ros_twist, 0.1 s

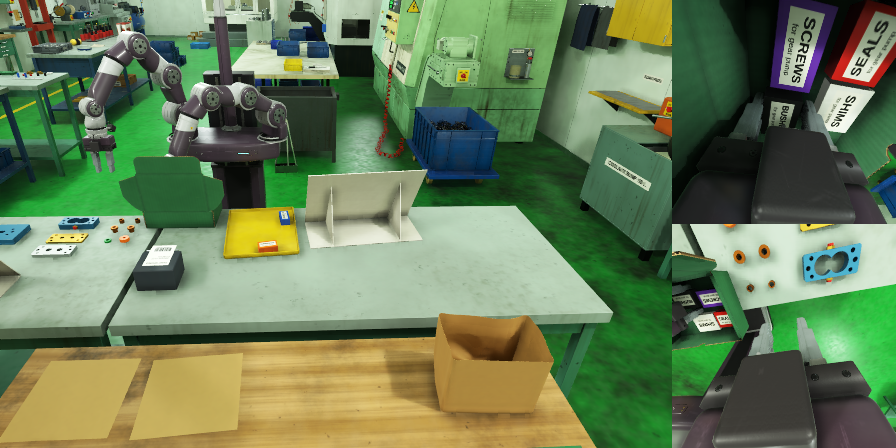R 324 -418 1062, 6 0 -100, 0 -100 0, 36. L 363 -157 870, -1 0 -100, -100 7 1, 55. Base. Camera 1906 307 1695, -87 8 -49, 8 100 2

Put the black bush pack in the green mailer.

right_twist: {linear: {x: 0.000, y: 0.000, z: 0.000}, angular: {x: 0.00, y: 0.00, z: 0.00}}
right_gripper: {position: 0.036}
left_twist: {linear: {x: 0.000, y: -0.001, z: 0.145}, angular: {x: -0.01, y: 0.00, z: 0.05}}
left_gripper: {position: 0.055}
cmd_vel: {linear: {x: 0.000, y: 0.000}, angular: {z: 0.00}}
